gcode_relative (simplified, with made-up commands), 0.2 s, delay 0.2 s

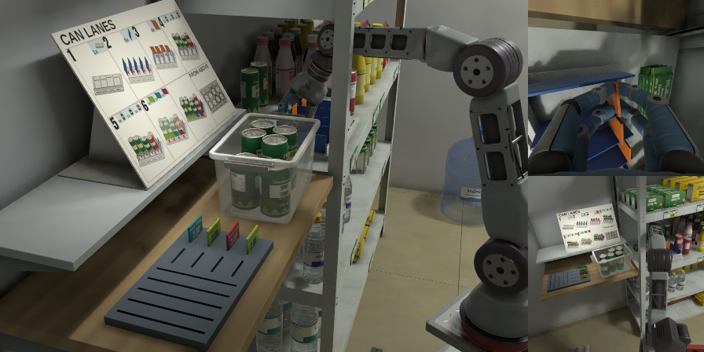R 416 -598 79, 27 -39 -88, 41 -78 47, 0, tips 19 -9 145, 18 7 147, -18 8 146, -18 -8 145. Base. Camera 1387 407 600, -59 -68 -44, -75 66 -1

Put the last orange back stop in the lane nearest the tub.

G91 G1 X-0.9 Y-4.9 Z-4.2 A-1.5 B-2.1 C-0.5 S0.0
M100 (middle) 0.0 -1.3 -0.3
M100 (ring) 0.0 0.0 0.9
